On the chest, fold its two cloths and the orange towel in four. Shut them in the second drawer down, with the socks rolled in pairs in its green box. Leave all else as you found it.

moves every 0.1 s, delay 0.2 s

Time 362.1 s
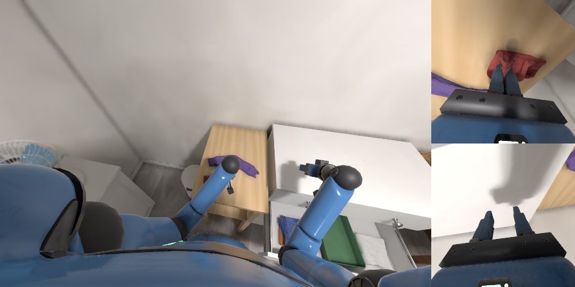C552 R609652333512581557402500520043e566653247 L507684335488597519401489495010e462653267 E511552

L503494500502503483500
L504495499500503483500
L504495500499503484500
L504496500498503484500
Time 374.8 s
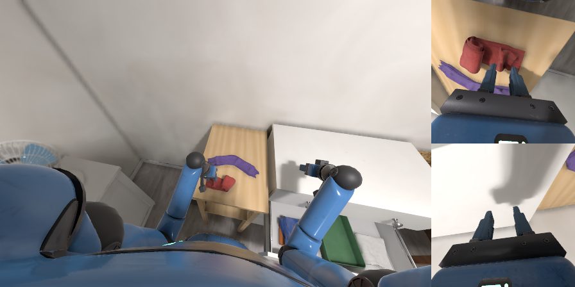C552 R609652333512581557402500520043e566653247 L495679332524596513405521521031e452655258 E511552

hold
hold
L500501500
L500507498500500501500
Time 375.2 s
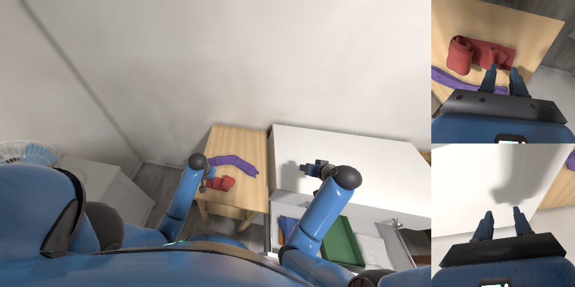C552 R609652333512581557402500520043e566653247 L492680333515598515403512520031e452655258 E511552

L500512497
L500514496500500501500
L499514496
L500510498
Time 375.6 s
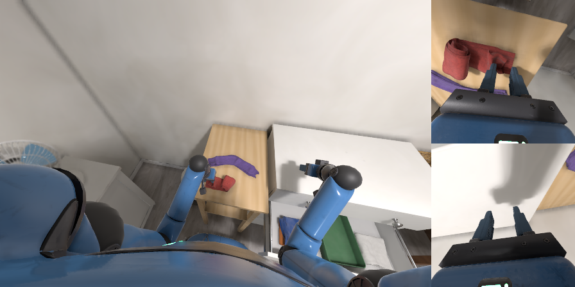C552 R609652333512581557402500520043e566653247 L492685331514598514403511520031e451655256 E511552

L500505499
L500502500
L500502500
L500503500
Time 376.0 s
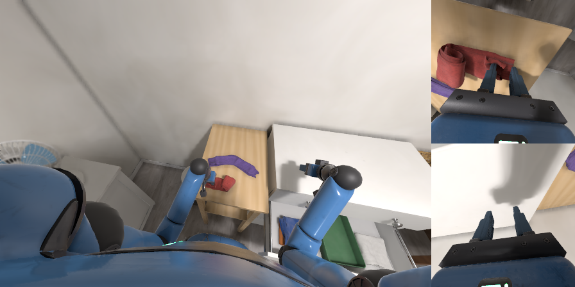C552 R609652333512581557402500520043e566653247 L492688331514598515403511520031e451655254 E511552

hold
L500502500
L500502500500500500497
hold
L500503500500500500493
hold
L501502499500501499497
L502502499499501498500
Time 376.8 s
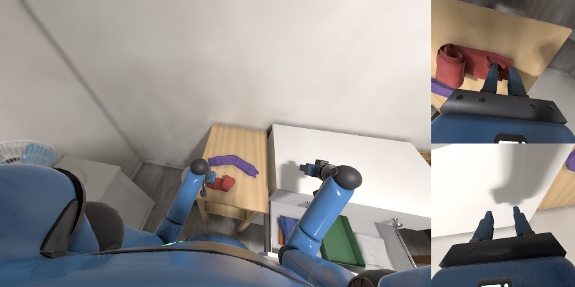C552 R609652333512581557402500520043e566653247 L492688331513598515403510520024e451655254 E511552

L503502500499500498496
L503502500500500498500
L502502499500500498496
L502502499499500498500
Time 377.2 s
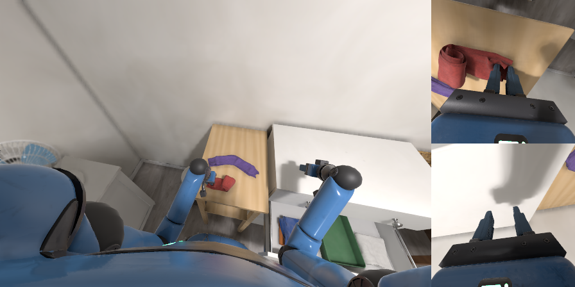C552 R609652333512581557402500520043e566653247 L493688331515598514403512520017e451655254 E511552

L503502499499500498493
L503502500500501498493
L502502500500501498500
hold
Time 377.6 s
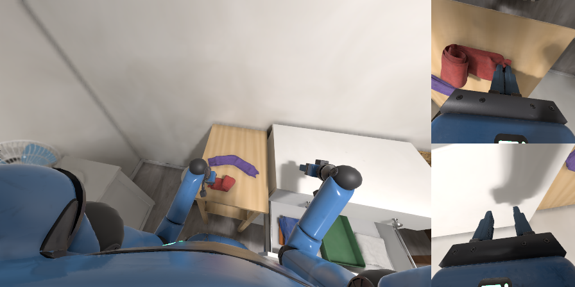C552 R609652333512581557402500520043e566653247 L494688331518597514403515520004e451655254 E511552

hold
hold
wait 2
L501498500501499502500
L502495500502499504500
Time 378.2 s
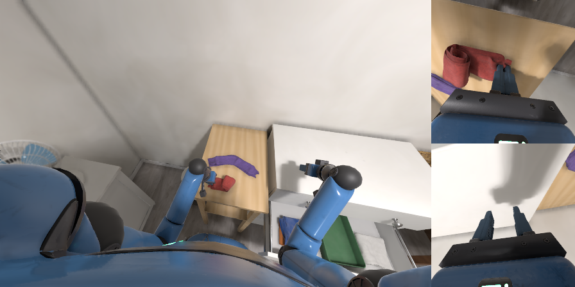C552 R609652333512581557402500520043e566653247 L494688331520597514404517521004e451655254 E511552

L503491500504498505500
L504487500506498507500
L505486500507498508500
L506487500508498508500
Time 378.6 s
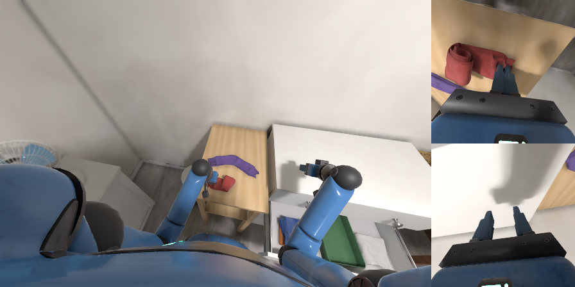C552 R609652333512581557402500520043e566653247 L495685331513597519402509519004e451655254 E511552

L508488499508498509500
L509489499507498508500
L508492499506498506500
L507495499505499505500
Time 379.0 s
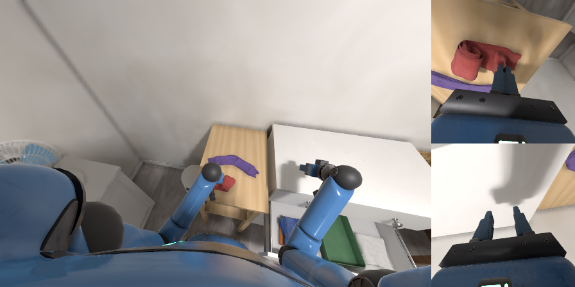C552 R609652333512581557402500520043e566653247 L498679330499595530402494517004e452655256 E511552

L504497499
hold
L499500500
hold
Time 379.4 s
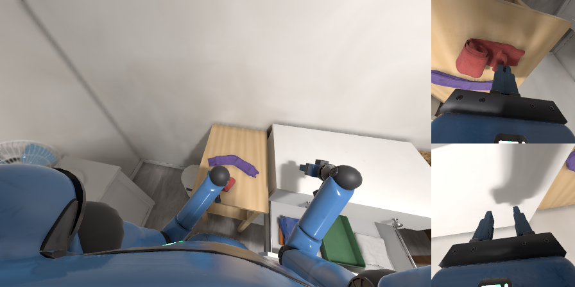C552 R609652333512581557402500520043e566653247 L501677330493593536402487515004e454655257 E511552

hold
hold
L503498499502500502500
L506495499503499504500
L509493499505499505500
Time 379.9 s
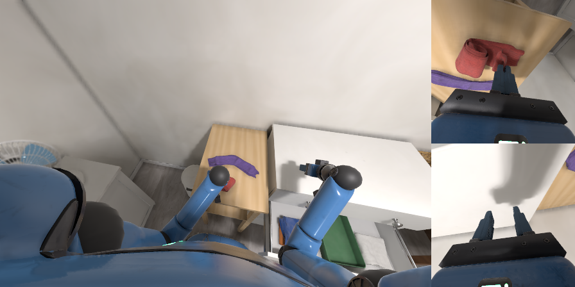C552 R609652333512581557402500520043e566653247 L501677330493593536402487515004e454655257 E511552

L511492499507499506500
L512493498507499507500
L512495498507499508500
L513498498506499507500
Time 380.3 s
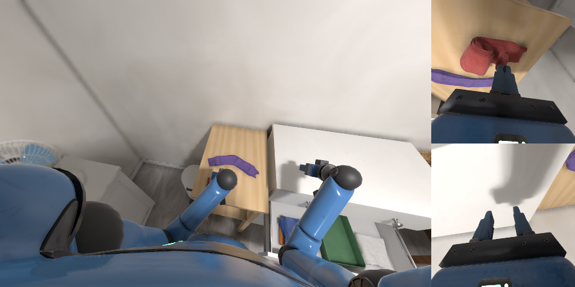C552 R609652333512581557402500520043e566653247 L504674330486589542403479512004e456655258 E511552

L513500498505499506500
L514502499505499505500
L514503499504500505500
L514504498504500505500
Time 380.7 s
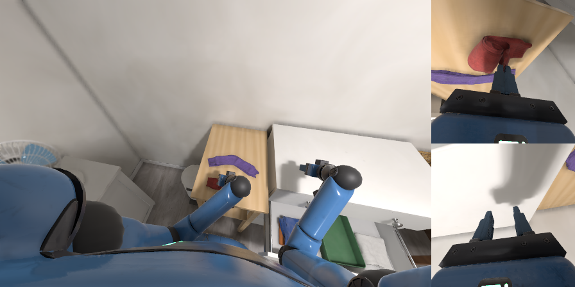C552 R609652333512581557402500520043e566653247 L510673329476583550406467508004e461654260 E511552

L513504498504500505500
L513505499503500504500
L513506499502500503500
L510506499501500502500
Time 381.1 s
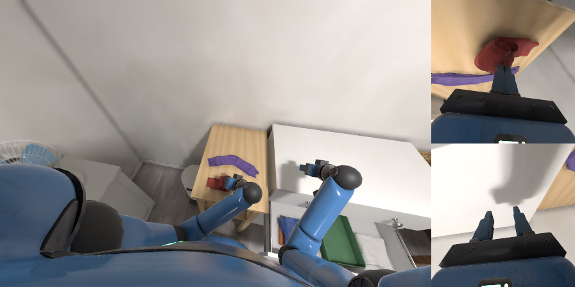C552 R609652333512581557402500520043e566653247 L516675328469577555409459505004e466653262 E511552

L506504499501500502500
L503502499
hold
hold
